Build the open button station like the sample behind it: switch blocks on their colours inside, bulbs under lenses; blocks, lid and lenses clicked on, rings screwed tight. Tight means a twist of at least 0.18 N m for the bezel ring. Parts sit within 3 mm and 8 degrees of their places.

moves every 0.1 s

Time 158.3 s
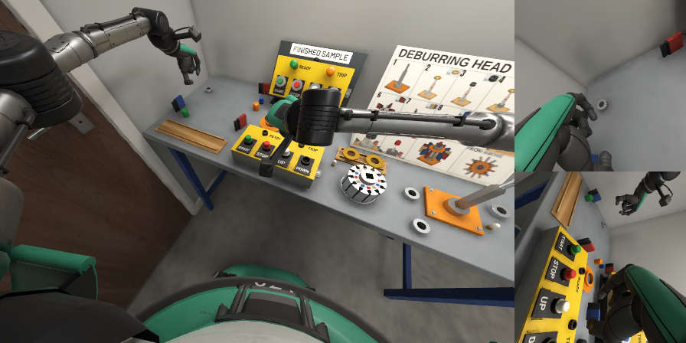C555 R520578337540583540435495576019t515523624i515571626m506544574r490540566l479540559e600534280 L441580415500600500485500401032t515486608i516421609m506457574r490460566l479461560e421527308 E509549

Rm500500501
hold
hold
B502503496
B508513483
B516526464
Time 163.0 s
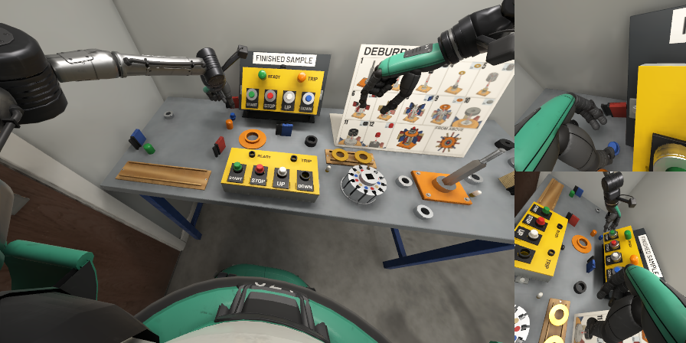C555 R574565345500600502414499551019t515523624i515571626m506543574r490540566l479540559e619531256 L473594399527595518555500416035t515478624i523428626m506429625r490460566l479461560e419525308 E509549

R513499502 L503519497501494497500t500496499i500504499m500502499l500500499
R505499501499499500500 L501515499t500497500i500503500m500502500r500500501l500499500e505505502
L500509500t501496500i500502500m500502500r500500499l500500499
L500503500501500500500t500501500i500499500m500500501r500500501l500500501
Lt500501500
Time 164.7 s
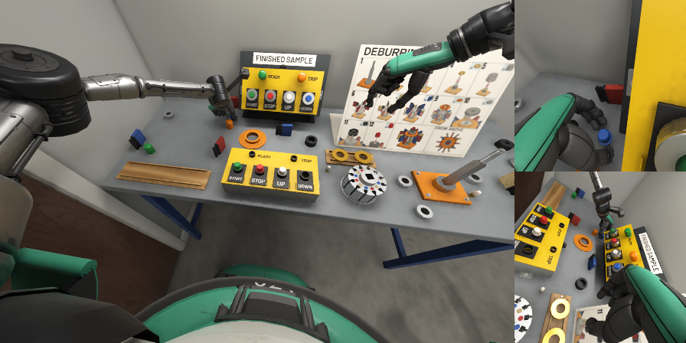C555 R577565346500600500413500549019t515523624i515571626m506543574r490540566l479540559e619531257 L473608399528594521560499420032t515477624i523430625m506430626r490460567l478461560e422531309 E509549

L501497499501500500500
hold
hold
hold
L500498499
L501497499
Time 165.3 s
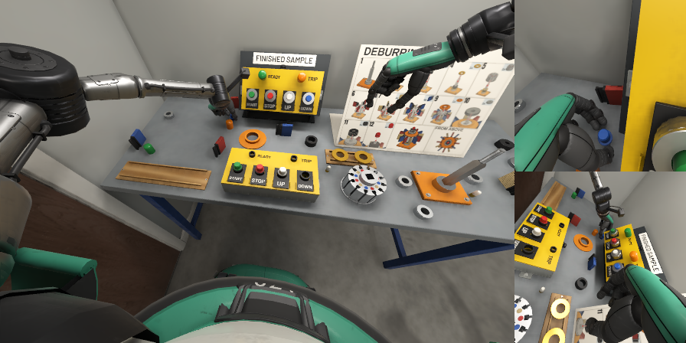C555 R577565346500600500413500549019t515523624i515571626m506543574r490540566l479540559e619531257 L473607399528594521560500420032t515477624i523430625m506430626r490460567l478461560e422531309 E509549

hold
hold
L500499500
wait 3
Lt500498500i500502500m500504499
Lt500492500i500507500m500509499
Lt500494500m500503499
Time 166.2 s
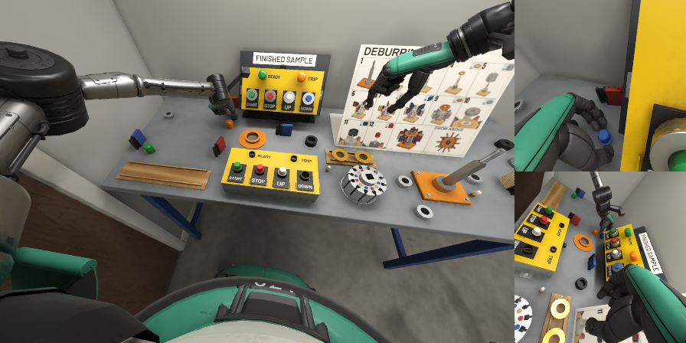C555 R577565346500600500413500549019t515523624i515571626m506543574r490540566l479540559e619531257 L473606399528594521560500420027t515475624i524432625m506433625r490460567l478461560e422530309 E509549

Lt500495499i500502499m500502499r500500499l500500499
Lt500500501i500501500m500501500
Lt500497501i500503501m500504501
Lt500498501i500502501l501500500
Lt500495500i500505500m500504500
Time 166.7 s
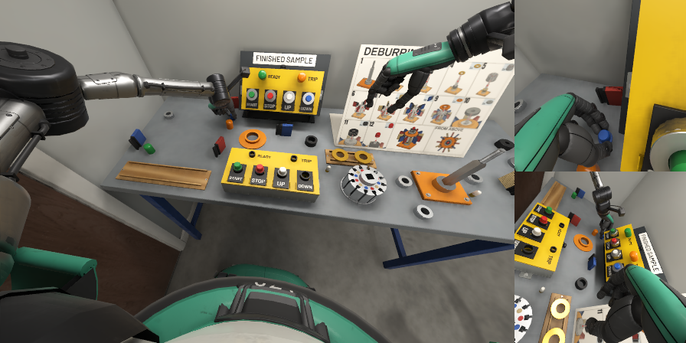C555 R577565346500600500413500549019t515523624i515571626m506543574r490540566l479540559e619531257 L473606399528594521560500420016t515469625i524437626m506438626r490460566l479461559e422530309 E509549

Lt500493498i500503499
Lt501487496i499505498m500505497r500500498l500500498
Lt502482494i499507497m499508496r500500497
Li499508497m499509495l501500497
L500498499m499511496r500500497
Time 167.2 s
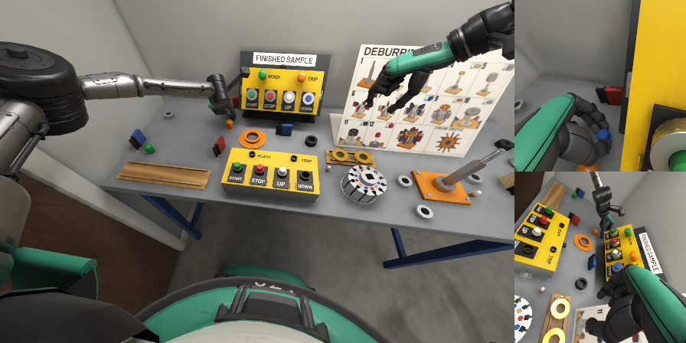C555 R577565346500600500413500549019t515523624i515571626m506543574r490540566l479540559e619531257 L473606399528594521560500420012t515466624i524439625m506437625r490460563l479461557e422531309 E509549

L499489498t501487496i499507498m500509496r500500497l501499498
L496477494500501500500t501490497i499505499m500508497l500500498e490485497
L493467482500502500500r500500497l500500498
L490463468500504500500l500500498
R500499499 L498466455499505500500t501489497i499506498m500509496r500499497l500499498
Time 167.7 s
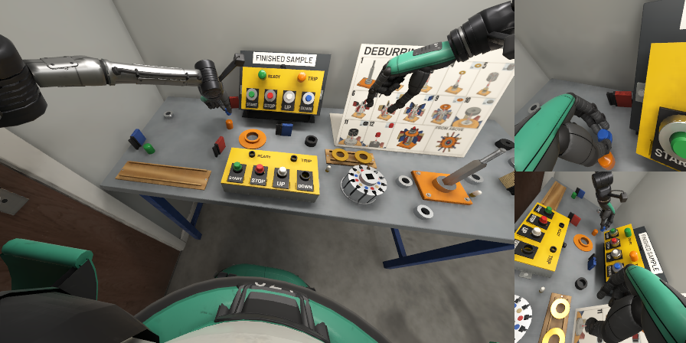C555 R577565346500600500413500549019t515523624i515571626m506543574r490540566l479540559e619531257 L471593390529593521557500418013t515466624i524439625m506437626r490460559l479460554e413523305 E509549

L509471448499506500500t501487496l500499498e472482482
L523480445499507500500t501486495i498507497m500510495l500499498e484485488
L531485446500507500500t501485495i498507498m500511495r500499498
L536492448499508500500t502484495i498508498l500499499
L539493451499508500500m499509497r499499499
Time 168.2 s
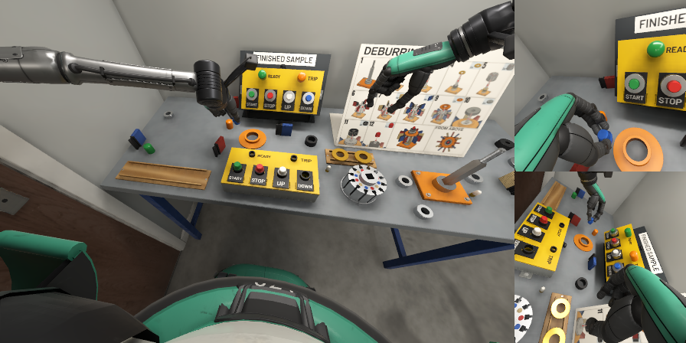C555 R578565346500600500413500549019t515523624i515571626m506543574r490540566l479540559e619531257 L483585363531594517547500412012t515466624i523440625m507439625r490459556l478459551e405517299 E509549

L541497452499509500500e513493507
L543498453500509500500i499508497r499498499e519493510
L545499454500508500500e525495513
L546500455500508500500e531498515
Re500498500 L546500456499508500500t501485495m500507497e535498515
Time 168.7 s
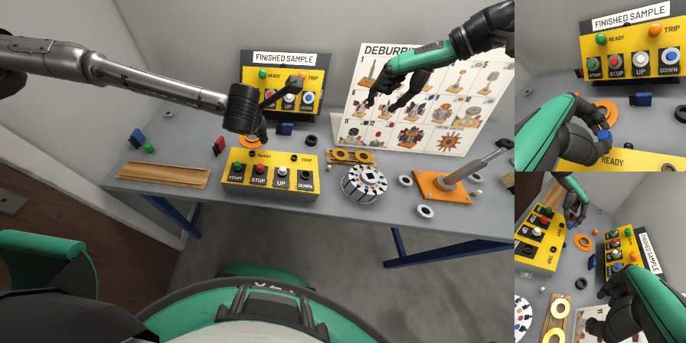C555 R577564345500600500413500549019t515523624i515571626m506543574r490540566l479540559e619530257 L505584340533594513534501406011t516466624i524440625m506440625r489457556l478458551e415514304 E509549

L546500457499507500500e540497514
L547497459500507499500e544497512
L546501459500506499500e547501511
L541500464500505499500e543503508
L535501471499503500500e537503506
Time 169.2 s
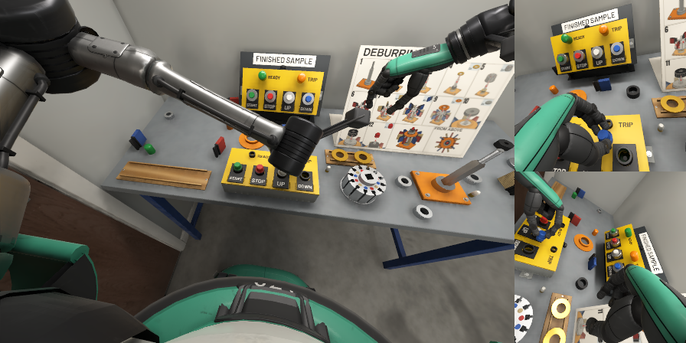C555 R578565346500600500413500549019t515523624i515571626m506543574r490540566l479540559e619530257 L527585321534594509525501403011t516466624i524440625m506440625r489457556l478458551e436515311 E509549

L522505482499502500500
L511510491
L503508497
hold
Lt500484494m500508496
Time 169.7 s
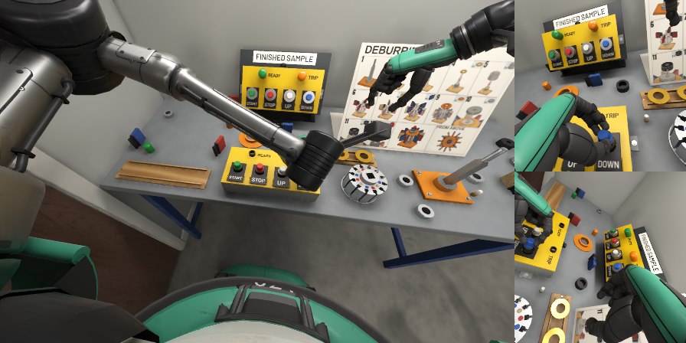C555 R578564345500600500413500549019t515523624i515571626m506543574r490540566l479540559e619530257 L532587316534594508524500403011t516466624i524440625m506440625r489457556l478458551e444516311 E509549

hold
hold
L502503498506500508500
L503506497510500515500
L504508497509500513500
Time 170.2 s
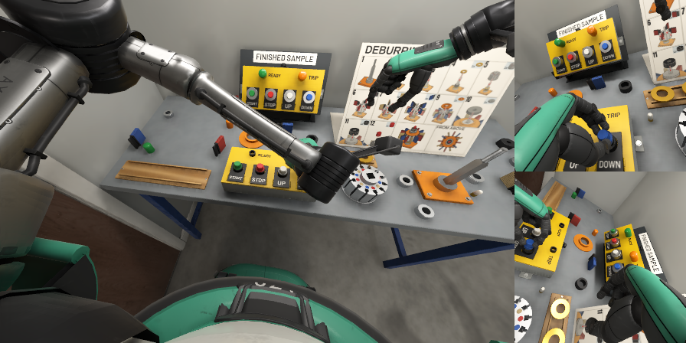C555 R578564345500600500413500549019t515523624i515571626m506543574r490540566l479540559e619530257 L532589316522596516523511403011t515466624i524440625m506439625r489457556l478458551e451515311 E509549

L502508499504500506500
L499508500
L499508500e502502500
L500505500e501500500
Le502497499
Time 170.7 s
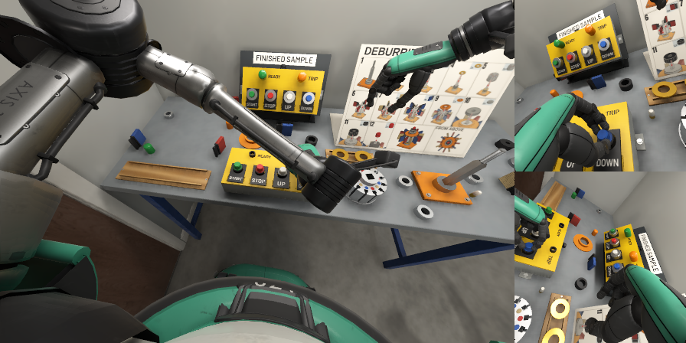C555 R578565346500600500413500549019t515523624i515571626m506543574r490540566l479540559e619530257 L532593316520596518523513403011t514466624i524440625m506439625r489457556l478458551e455517311 E509549

hold
hold
L499500500
hold
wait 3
L499500500t501492498i499504499m500504498
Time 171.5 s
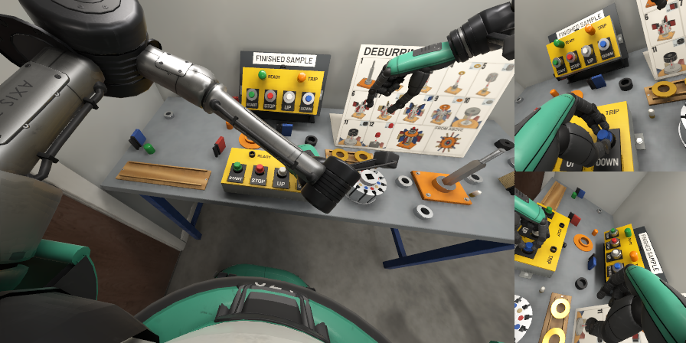C555 R578565346500600500413500549019t515523624i515571626m506543574r490540566l479540559e619530257 L532593316520596518523513403011t514466624i524440625m506439625r489457556l478458551e455517311 E509549

Lt500499500i500501500m500501500
Lt500501500i500499500m500499500
Lt500501500i500498500m500498500
Lt500502500i500498500m500497500
Lt500502500i500497500m500497500
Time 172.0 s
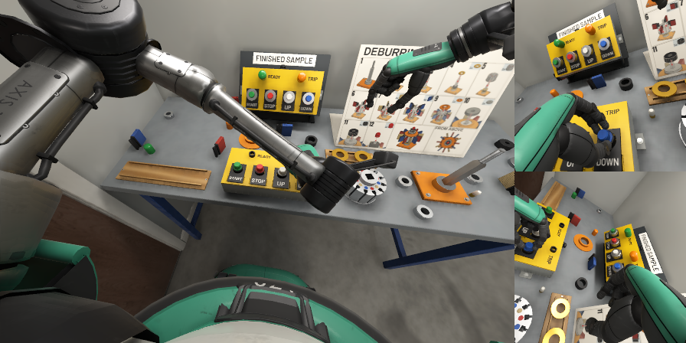C555 R578565346500600500413500549019t515523624i515571626m506543574r490540566l479540559e619530257 L532593316520596518523513403016t515468624i524438625m506437625r489457556l478458551e455517311 E509549

Lt500510500i500492500m500492500r500502504l501502502
Lt500514500i500486500m500487500r500501504l501503503
Lt500515500i500486500m500487500r500502507l500501504
Li500490500m500491500r500500504l500501503
Lr500500504
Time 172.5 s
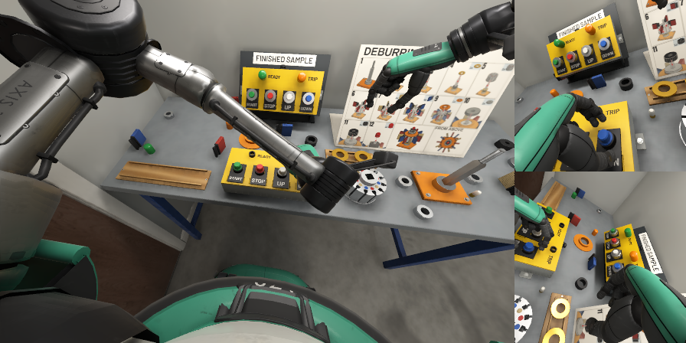C555 R578565346500600500413500549019t515523624i515571626m506543574r490540566l479540559e619530257 L532593316520596518523513403047t515484624i524422625m506422625r490459562l478460555e455517311 E509549

Lr500500502l501500502
Lr500500502l501500502
Lr500500502
L498493501l500500502
L495482503r500501501
L484477511499499501500r500501501l500500502
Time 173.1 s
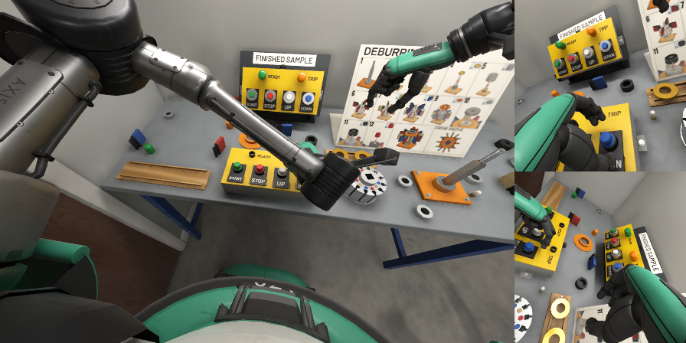C555 R578565346500600500413500549019t515523624i515571626m506543574r490540566l479540559e619530257 L531590317520596518523513403050t515486624i524421625m506421625r490459565l478461558e453515311 E509549

L466481523499498501500
L452488534499496502500e446488497
L445493538498496502500e442491493
L444496539498496502500e444493488
L444498539498495502500e445496485
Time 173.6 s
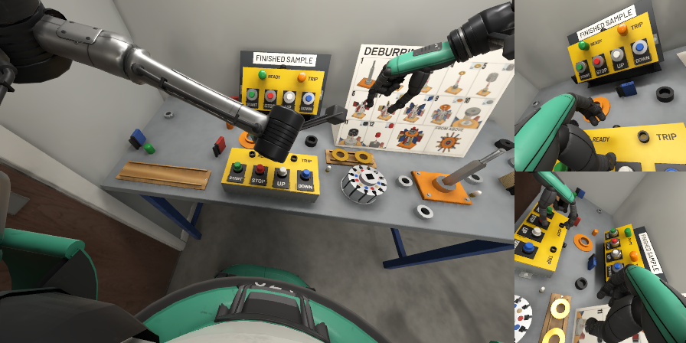C555 R578565346500600500413500549019t515523624i515571626m506543574r490540566l479540559e619530257 L509584332517597516527511404050t515486624i524421625m506421625r490460566l478461560e429510308 E509549

L445499538498495503500e452501484
L445500538497494503500e455502482
L444498539498494503500e462501481
L444502538497494503500e467504482
L445498540497494503500e470504482
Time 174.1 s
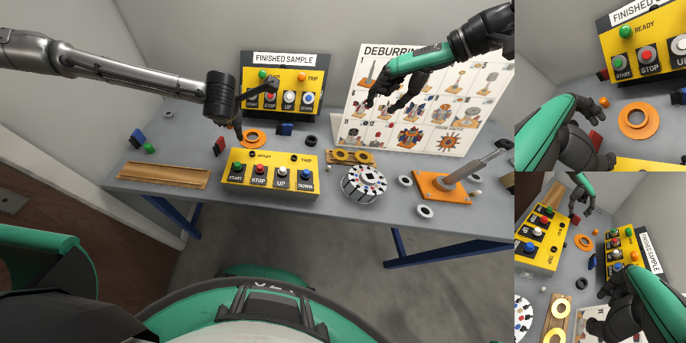C555 R578565346500600500413500549019t515523624i515571626m506543574r490540566l479540559e619530257 L481584352511599513536508407050t515486624i524421625m506421625r490460566l478461560e407511299 E509549

L445499540497493503500e475504484
L444500539497493503500e481505487
L444500538498493503500e485504489
L444500538498494502500e489505492
L445500539497494502500
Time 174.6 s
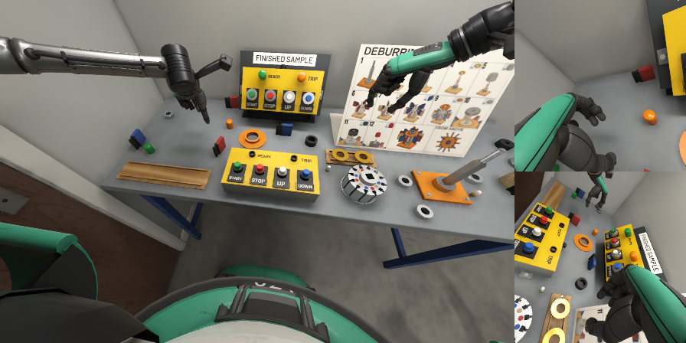C555 R578565346500600500413500549019t515523624i515571626m506543574r490540566l479540559e619530257 L453584371506599508546505411050t515486624i524421625m506421625r490460566l478461560e398513293 E509549

L445500540497494502500e494511499
L445502539497494503500
L444504538498494502500
L445506539498495502500
L446511538498495502500
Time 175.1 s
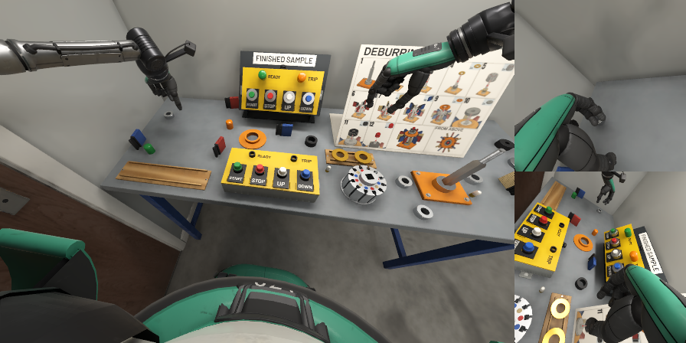C555 R578565346500600500413500549019t515523624i515571626m506543574r490540566l479540559e619530257 L425585391503600503554501416050t515486624i524421625m506421625r490460566l478461560e398519294 E509549

L448517537498495502500
L455525532499496502500
L466533524499497501500e524521518
L480534515500498501500
L491530508
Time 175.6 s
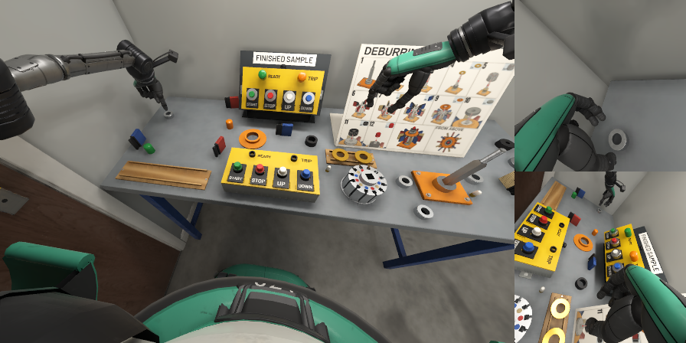C555 R578565345500600500413500549019t515523624i515571626m506543574r490540566l479540559e619530257 L405598405501600500559499419050t515486624i524421625m506421625r490460566l478461560e408528302 E509549

L499520503
L502510500
hold
hold
L500500500
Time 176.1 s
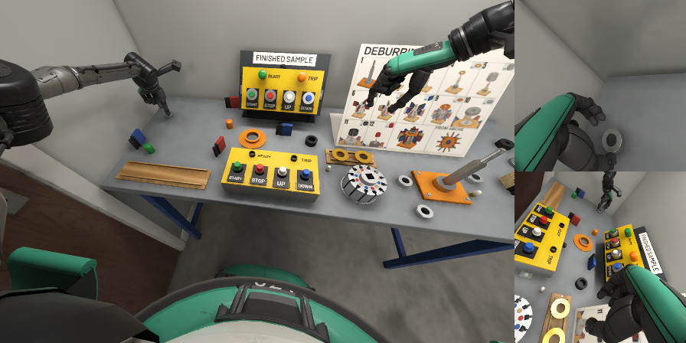C555 R578565346500600500413500549019t515523624i515571626m506543574r490540566l479540559e619530257 L404603406500600501559500420050t515486624i524421625m506421625r490460566l478461560e410531304 E509549

hold
L501499499
L506495495
L511492491
L511497492
L507505495499500500500
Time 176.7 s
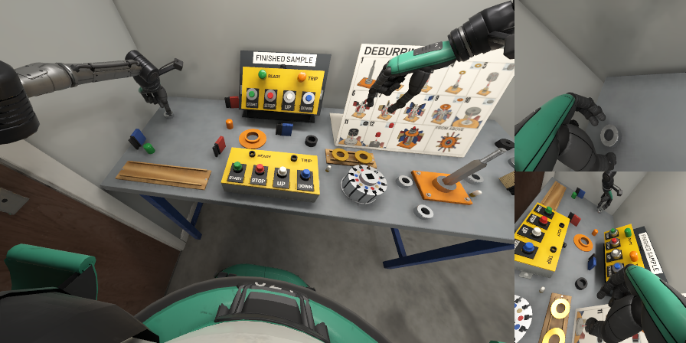C555 R578565346500600500413500549019t515523624i515571626m506543574r490540566l479540559e619530257 L407602403500600501559501419050t515486624i524421625m506421625r490460566l478461560e407529302 E509549

L503507498
hold
hold
hold
hold
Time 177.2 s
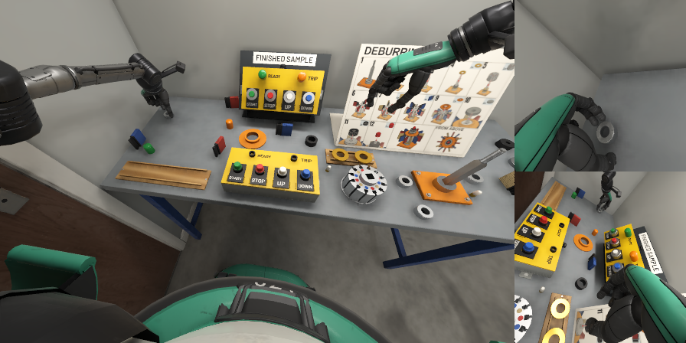C555 R578565346500600500413500549019t515523624i515571626m506543574r490540566l479540559e619530257 L408603403500600500559500420050t515486624i524421625m506421625r490460566l478461560e408529302 E509549

L500500499
L499496499
L498487499
L494478496
L487473490
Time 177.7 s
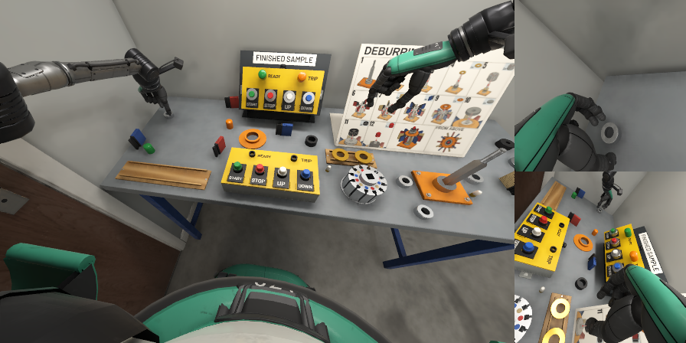C555 R578565346500600500413500549019t515523624i515571626m506543574r490540566l479540559e619530257 L407599402500600500559500419050t515486624i524421625m506421625r490460566l478461560e406527301 E509549

L479476484e477485483
L476484482e477488481
L478493484
L483498487
L490499492
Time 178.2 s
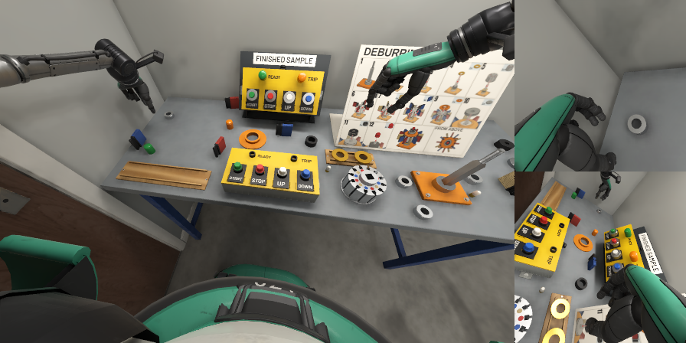C555 R578565346500600500413500549019t515523624i515571626m506543574r490540566l479540559e619530257 L397593395500600500559500419050t515486624i524421625m506421625r490460566l478461560e396523293 E509549

hold
hold
L500500500
hold
L501501501
L505507506
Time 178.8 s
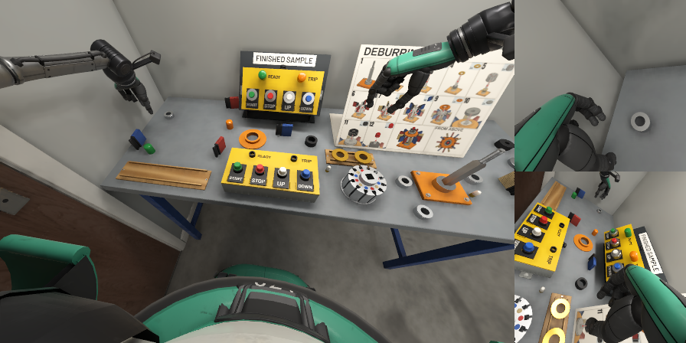C555 R578565346500600500413500549019t515523624i515571626m506543574r490540566l479540559e619530257 L396593394500600500559500419050t515486624i524421625m506421625r490460566l478461560e395523292 E509549

L510514512
L516518518
L518519521
L518521520
L515523517501499500500
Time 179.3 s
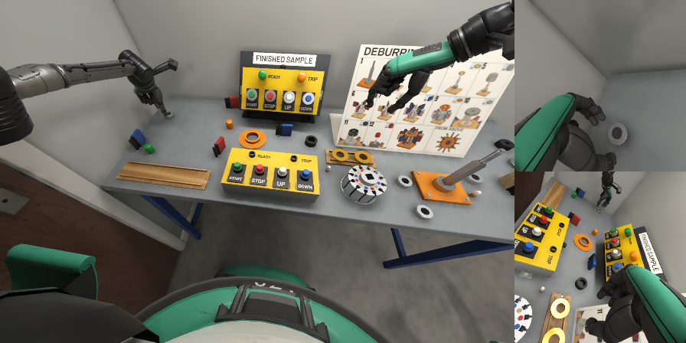C555 R578565346500600500413500549019t515523624i515571626m506543574r490540566l479540559e619530257 L404602403500600499559499419050t515486624i524421625m506421625r490460566l478461560e406529301 E509549

L509522510
L503519504
L499511500
hold
hold
L500500500
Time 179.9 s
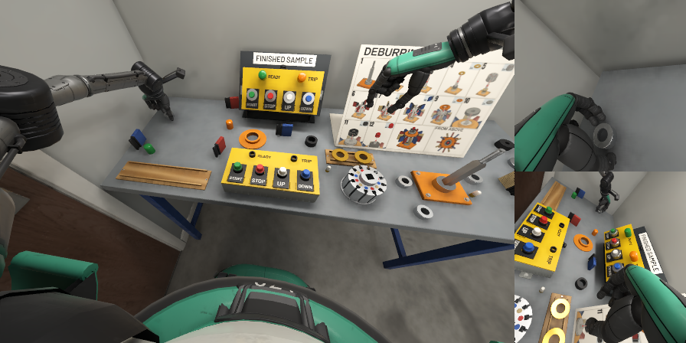C555 R578565346500600500413500549019t515523624i515571626m506543574r490540566l479540559e619530257 L406609405500600500560500420050t515486624i524421625m506421625r490460566l478461560e411534304 E509549

hold
hold
Lt500494500i500506500m500505500
Lt500489500i500510500m500510500
Lt501494500i500503500m500502500
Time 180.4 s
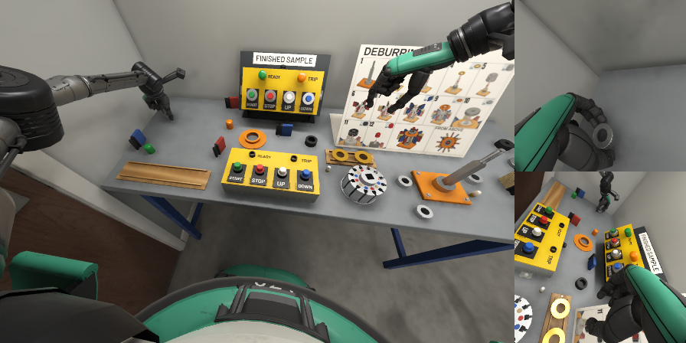C555 R578565346500600500413500549019t515523624i515571626m506543574r490540566l479540559e619530257 L406609405500600500560500420037t515479624i524428625m506427625r490460566l478461560e411534304 E509549

Lt501500500i500501500m500501500
Lt500497500i500503500m500503500
Lt500495499m500504499
Lt501486497i499508498m500507498r500500497l501500498
Lt500499500i500501500m500501500r501500500l501500500
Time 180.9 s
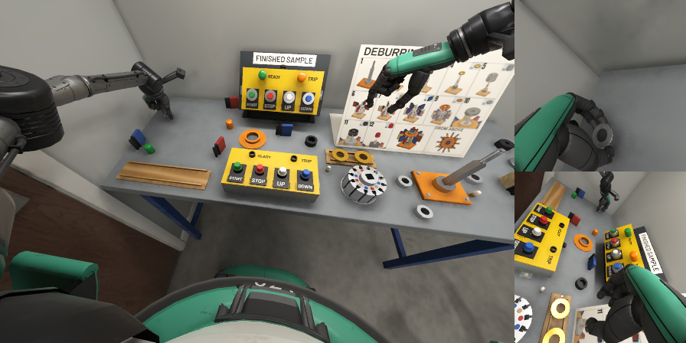C555 R578565346500600500413500549019t515523624i515571626m506543574r490540566l479540559e619530257 L406609405500600500560500420032t515476624i524429625m506429625r490460565l479461559e411534304 E509549

L500499500t500492498i499505499m500504499r500500499l501500499
Lt501484496i499509498m500508498r500499498l500499498
Lt502479494i499511497m500510497r500500497l501500497
Lr500500497l501500497
L500493499t501486497i499508498m500506498r500500497l501499498
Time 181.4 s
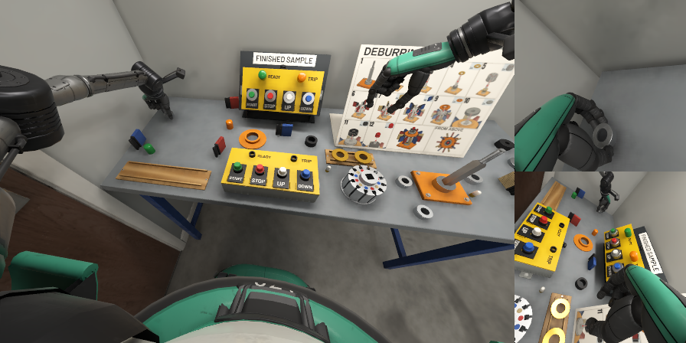C555 R578565346500600500413500549019t515523624i515571626m506543574r490540566l479540559e619530257 L406609405500600500560500420030t515476624i524430625m507430625r490460562l479461556e411534304 E509549

L501481499r500500497l500500498e495486498
L506466494500498500500l500500498
L516455484500495500500r500500497l500500498
L527454473500493500500t502485496m499507498l500499498
L536462463500492500500t502482496i499509498m499508498r500499498l500499498
